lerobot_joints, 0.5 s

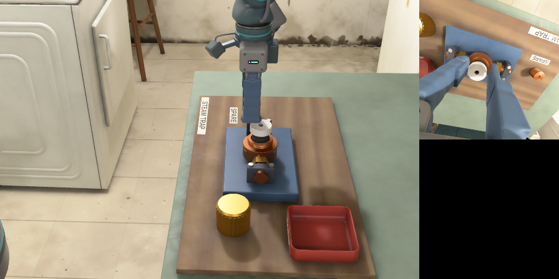R joints -25 46 81 0 53 22, 613 273 141, 0 0 -100, -6 100 0, 37. Torso joints 302. Base. Camera 643 -634 691, -10 82 -57, 99 11 -2
{"j1.pos": -25.1, "j2.pos": 45.6, "j3.pos": 81.2, "j4.pos": 0.1, "j5.pos": 53.1, "j6.pos": 21.6, "grip.pos": 41, "t1.pos": 301.8, "forward.pos": 0.0, "left.pos": 0.0, "turn_left.pos": 0.0}

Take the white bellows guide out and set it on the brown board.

{"j1.pos": -25.0, "j2.pos": 46.5, "j3.pos": 79.6, "j4.pos": 0.2, "j5.pos": 54.1, "j6.pos": 21.4, "grip.pos": 57, "t1.pos": 301.8, "forward.pos": 0.2, "left.pos": 0.2, "turn_left.pos": 0.0}
